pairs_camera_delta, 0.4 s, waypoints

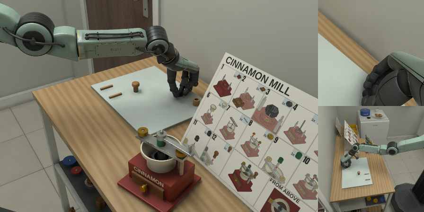R 77 -55 1235, 1 83 55, 78 -35 52, 14, tips 20 36 149, 31 70 150, 8 69 150, -13 48 79. Base. Camera 668, 0 -83 -55

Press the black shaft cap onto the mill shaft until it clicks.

position x=-1 y=-11 z=-13 grip=-14 thumb thumb_x=+1 thumb_y=+17 thumb_z=-4 index index_x=-1 index_y=-8 index_z=-2 middle middle_x=+0 middle_y=-5 middle_z=-2 ring ring_x=+0 ring_y=+0 ring_z=-6 | base forward=+0 left=+0 turn_left=+0.0
